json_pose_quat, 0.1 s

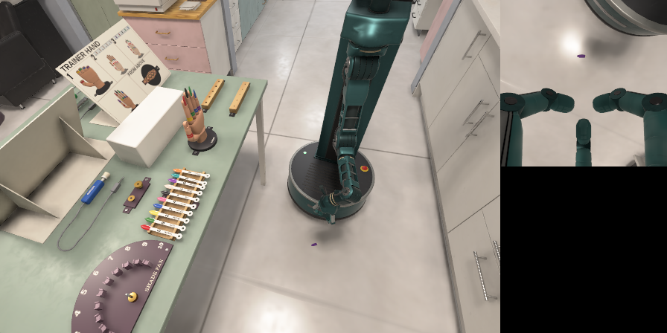R 408 42 390, 0 0 -100, -14 99 0, 26, tips 0 -21 137, 18 11 137, -19 11 136. Base. Camera 1053 9 1556, -54 -30 -79, -41 91 -7
{"arm": {"position": [0.408, 0.042, 0.390], "rotation": [0.000, -0.070, 0.998, 0.002], "gripper": 0.026, "thumb": [0.000, -0.021, 0.137], "index": [0.018, 0.011, 0.137], "middle": [-0.019, 0.011, 0.136]}, "base": [0.000, 0.000, 0.000]}

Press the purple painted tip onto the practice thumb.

{"arm": {"position": [0.408, 0.042, 0.371], "index": [0.018, 0.011, 0.136], "middle": [-0.019, 0.011, 0.137]}}
